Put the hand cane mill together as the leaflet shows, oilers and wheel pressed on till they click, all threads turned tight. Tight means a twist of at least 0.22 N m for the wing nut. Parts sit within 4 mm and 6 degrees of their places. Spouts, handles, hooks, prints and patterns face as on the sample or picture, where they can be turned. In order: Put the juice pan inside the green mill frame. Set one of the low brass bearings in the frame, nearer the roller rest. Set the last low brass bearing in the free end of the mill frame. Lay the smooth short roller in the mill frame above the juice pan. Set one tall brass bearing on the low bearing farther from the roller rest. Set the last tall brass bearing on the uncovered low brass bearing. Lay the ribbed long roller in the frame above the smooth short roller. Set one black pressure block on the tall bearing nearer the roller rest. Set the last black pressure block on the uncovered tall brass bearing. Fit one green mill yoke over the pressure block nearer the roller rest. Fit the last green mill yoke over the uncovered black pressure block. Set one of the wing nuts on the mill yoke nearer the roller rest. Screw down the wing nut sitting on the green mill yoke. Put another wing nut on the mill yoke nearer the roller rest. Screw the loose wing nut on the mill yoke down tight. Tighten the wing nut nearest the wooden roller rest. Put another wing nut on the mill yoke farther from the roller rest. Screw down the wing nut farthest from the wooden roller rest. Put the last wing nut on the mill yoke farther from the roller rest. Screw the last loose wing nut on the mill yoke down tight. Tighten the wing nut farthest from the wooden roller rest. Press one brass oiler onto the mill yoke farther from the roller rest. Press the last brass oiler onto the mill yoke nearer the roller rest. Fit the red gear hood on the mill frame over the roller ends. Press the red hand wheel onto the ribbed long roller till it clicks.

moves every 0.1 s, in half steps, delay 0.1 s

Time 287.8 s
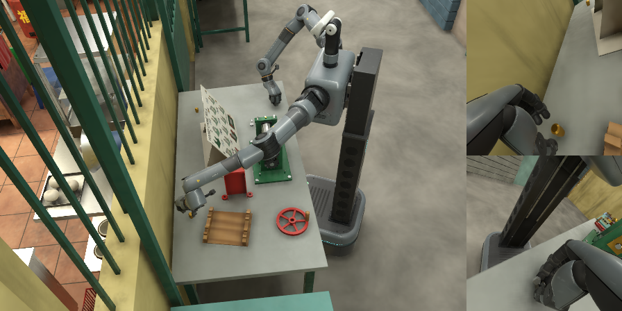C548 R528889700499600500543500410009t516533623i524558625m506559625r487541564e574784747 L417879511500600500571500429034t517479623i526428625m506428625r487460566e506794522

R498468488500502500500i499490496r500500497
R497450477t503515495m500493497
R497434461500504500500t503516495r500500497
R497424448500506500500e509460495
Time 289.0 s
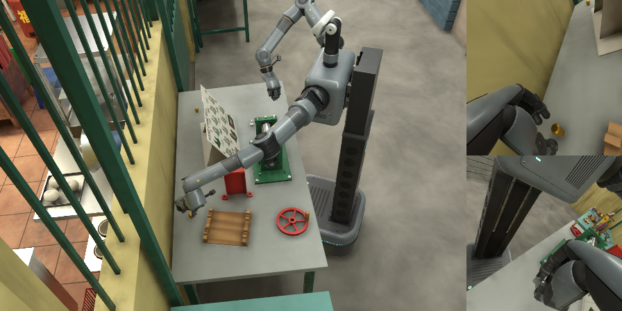C548 R525851667500600501532500405008t516534623i524558625m506558624r486543556e571766742 L417879511500600500571500429034t517479623i526428625m506428625r487460566e506794523

R492448411500508500500
R492450408500508500500e456466459
R492454405498508501500e455464451
R492460405498506501500e455468449
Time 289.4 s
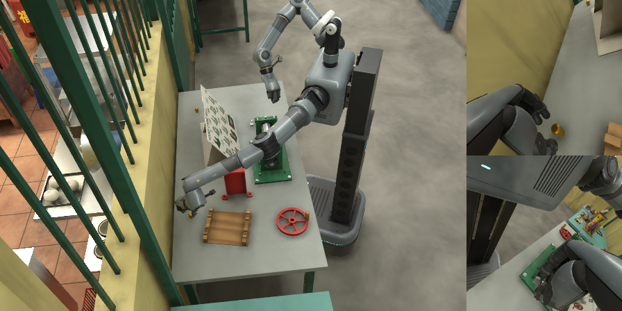C548 R523839644500600501527501404008t516534623i524558625m506558624r486543556e559757731 L417879511500600500571500429034t517479623i526428625m506428625r487460566e506794522

R491470407497504500500e452476444
R492480411497504500500
R493494425
R494506443
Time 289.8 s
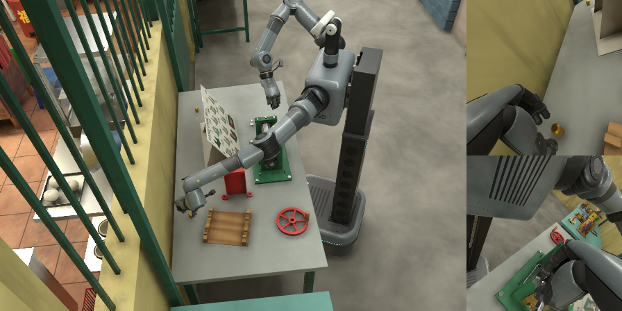C548 R521833625501600501523500403008t516534623i524558625m506558624r486543556e549753718 L417879511500600500571500429034t517479623i526428625m506428625r487460566e506794522

R495512465
R499512486
R500508497
hold
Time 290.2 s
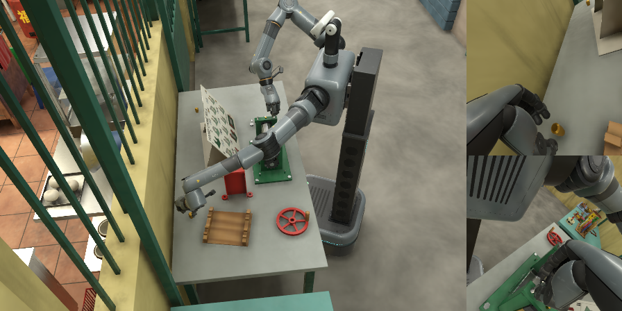C548 R521835618500600500523500403008t516534623i524558625m506558624r486543556e545754714 L417879511500600500571500429034t517479623i526428625m506428625r487460566e506794522

hold
R500500500
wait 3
R500500503
hold
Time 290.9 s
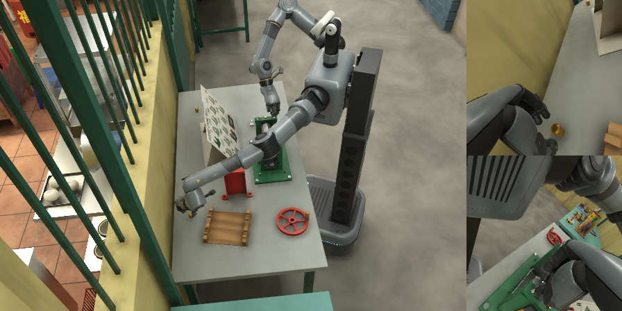C548 R521836618500600500523500403008t516534623i524558625m506558624r486543556e545754715 L417879511500600500571500429034t517479623i526428625m506428625r487460566e506794522

R500500500
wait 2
R501500502
R501502502
R500506503499500498500
R501508502
